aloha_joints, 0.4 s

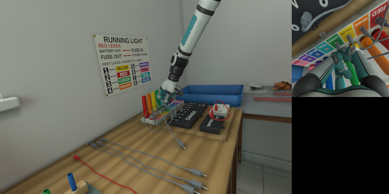R joints 20 44 96 32 19 -52, 694 -181 74, 42 3 -91, 91 6 42, 22, tips 0 30 96, 10 -2 146, 10 -6 122, 5 -14 113, -8 -2 145. Torso joints 659. Base. Camera 308 489 319, 59 -77 -24, -80 -58 -13
[0.345, 0.774, 1.684, 0.561, 0.333, -0.912, 0.14, 0.000, 0.030, 0.096, 0.010, -0.002, 0.146, 0.010, -0.006, 0.122, 0.005, -0.014, 0.113, -0.008, -0.002, 0.145, 0.659, 0.000, 0.000, 0.000]

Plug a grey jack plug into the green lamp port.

[0.346, 0.781, 1.687, 0.593, 0.321, -0.956, 0.15, 0.000, 0.028, 0.100, -0.001, 0.000, 0.139, 0.006, -0.009, 0.116, 0.012, -0.016, 0.101, 0.006, -0.001, 0.136, 0.659, 0.000, 0.000, 0.000]
